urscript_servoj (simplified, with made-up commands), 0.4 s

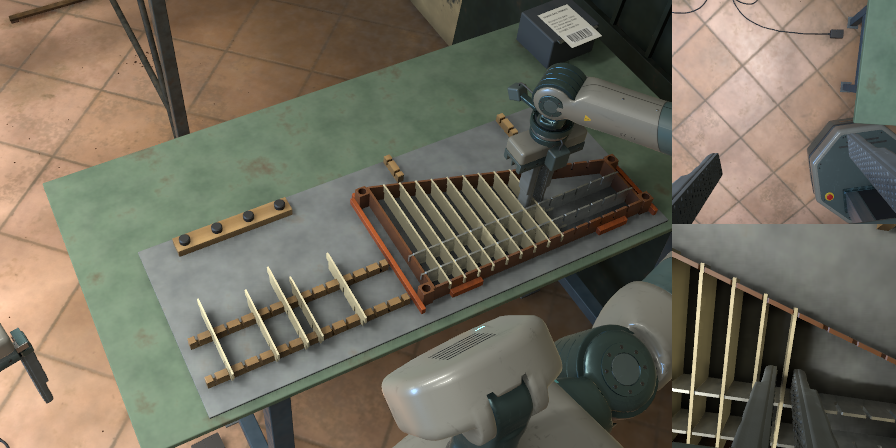R joints 117 88 -119 110 -90 87 34, 447 -572 36, 0 1 -100, -21 -98 -1, 16. L joints 129 60 -109 112 -67 97 -131, 505 363 238, 0 0 -100, 0 -100 0, 128. Torso joints 629. Base. Camera -139 324 1257, 49 -38 -79, -61 -79 0
right: servoj([2.0422, 1.5300, -2.0819, 1.9126, -1.5636, 1.5202, 0.5860])
right: rq_move(224)
left: servoj([2.2457, 1.0553, -1.9086, 1.9488, -1.1777, 1.6927, -2.2790])
left: rq_move(0)
set_torso([0.629])
set_base([0.000, 0.000, 0.0000])

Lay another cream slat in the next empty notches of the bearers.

right: servoj([2.0821, 1.5041, -2.0198, 1.9400, -1.5156, 1.6095, 0.6382])
set_base([0.000, 0.000, 0.0003])
